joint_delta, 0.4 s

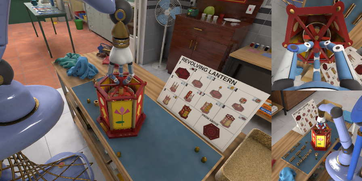R joints -6 20 -36 105 14 61 -34, 448 -167 1058, -2 1 -100, 100 -3 -2, 18, tips 0 -18 146, 14 8 146, -14 8 146. Torso joints 577. Base. Camera 187 -594 1396, 49 61 -62, 80 -60 4

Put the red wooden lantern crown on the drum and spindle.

R504507504508506486494485t500518491i479486485m520486487 B500500500
